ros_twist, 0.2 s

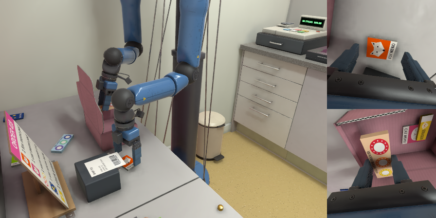R 358 -33 109, 29 -5 -95, 12 99 -2, 42. L 417 256 39, 0 0 -100, -15 99 0, 94. Base. Camera 769 899 608, -56 -69 -46, -78 63 0

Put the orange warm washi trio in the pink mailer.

right_twist: {linear: {x: 0.025, y: 0.061, z: -0.128}, angular: {x: -0.02, y: -0.04, z: -0.08}}
right_gripper: {position: 0.040}
left_twist: {linear: {x: 0.000, y: 0.000, z: 0.000}, angular: {x: 0.00, y: 0.00, z: 0.00}}
left_gripper: {position: 0.094}
cmd_vel: {linear: {x: 0.000, y: 0.000}, angular: {z: 0.00}}
